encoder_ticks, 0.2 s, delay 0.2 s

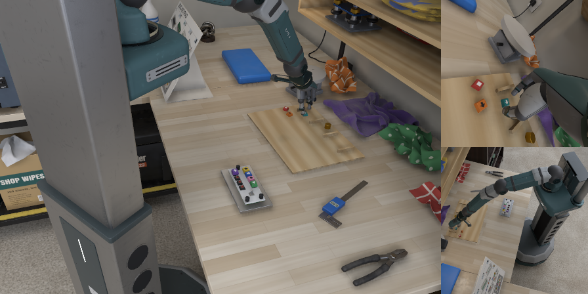R joints 10 97 47 -1 -12, 739 -109 36, 0 -12 -99, 100 -1 0, 19, tips 15 23 124, 15 71 126, 6 44 74. Torso joints 860. Base. Camera -430 -616 761, 64 49 -59, 62 -79 2
2160,3147,2584,2032,1917,19,15,23,124,15,71,126,6,44,74,860,0,0,2048

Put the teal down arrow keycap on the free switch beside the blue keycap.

2140,3140,2650,1900,1605,18,15,23,124,15,71,126,6,43,74,860,0,0,2048
